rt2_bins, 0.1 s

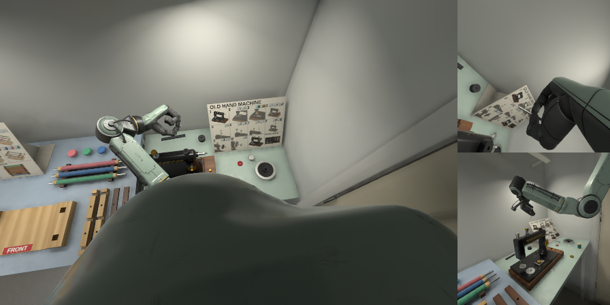R 584 6 347, -27 -64 -72, 83 -53 16, 0, tips 22 47 129, 25 65 131, 8 54 76, -13 52 68. Base. Camera 89 -23 982, 43 -17 -88, -36 -93 0

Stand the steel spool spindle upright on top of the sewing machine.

0 128 128 128 128 128 128 255 128 128 128 128 128 128 128 128 128 128 128 128 115 128 128
